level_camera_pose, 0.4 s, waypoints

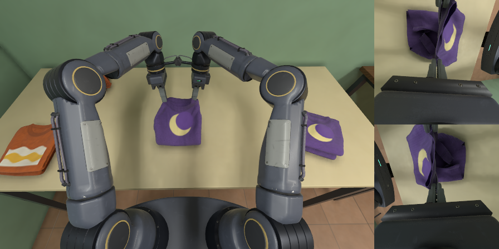R 30 515 506, -14 96 -26, 0 26 97, 2. L -98 516 505, 14 95 -26, 0 -27 -96, 3. Base. Head 0 54. Camera 680, 0 81 58, 100 0 0
R508629376486596474500526597002 L476629376514595474500473404003 B500500500 E500500

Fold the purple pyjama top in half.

R508639384486594469500531595000 L476639384514594469500469405000
